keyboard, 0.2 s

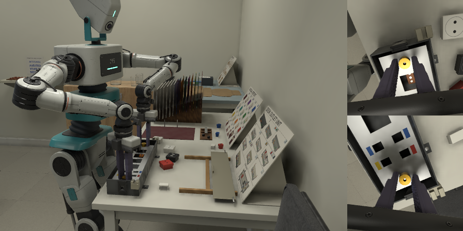R -176 523 1042, 1 100 0, 78 0 -63, 29. L -139 522 1403, 0 100 -1, 97 0 -23, 29. Base. Camera 579, 0 26 97, 100 -1 0

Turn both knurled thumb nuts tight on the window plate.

R> q24 L> q24
